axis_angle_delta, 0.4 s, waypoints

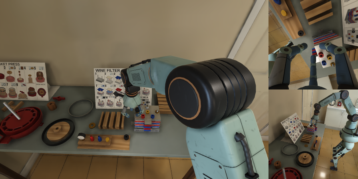R 507 234 1024, 3 -1 -100, 64 -77 3, 40, tips 0 -28 147, 25 14 147, -24 14 146. Base. Head 1 40. Camera 55 212 1567, 77 2 -64, 3 -100 0

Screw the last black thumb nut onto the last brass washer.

position: -5.4 2.5 -5.8; rotation: -0.02 0.09 1.00 27.9; gripper: 4.0; thumb: 0.0 0.0 0.0; index: 0.0 0.0 0.0; middle: 0.0 0.0 0.0
base: 0.0 0.0 0.0
head: -0.1 0.0
